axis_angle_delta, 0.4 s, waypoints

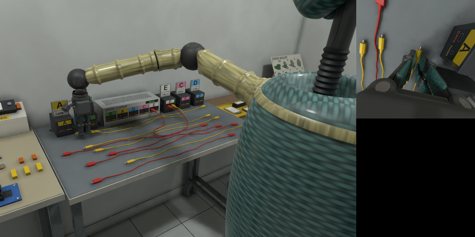R 901 -213 44, 0 0 -100, 87 -49 0, 11. Base. Camera 113 577 598, 36 -84 -41, -91 -42 6

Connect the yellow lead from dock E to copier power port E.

position: -3.1 -5.3 2.9; rotation: 0.02 0.02 -1.00 14.4; gripper: 0.0
base: 0.0 0.0 0.0
